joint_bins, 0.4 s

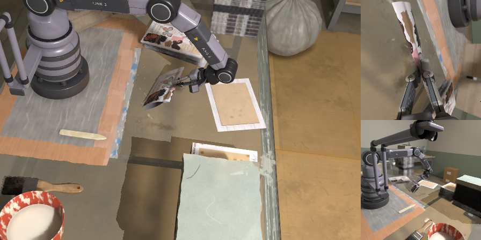R joints 7 77 62 5 94 -87, 405 -37 78, -78 18 -60, -59 13 80, 1. Camera 429 -1040 1094, 1 64 -77, 99 9 8

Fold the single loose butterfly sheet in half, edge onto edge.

128 122 142 125 68 128 0
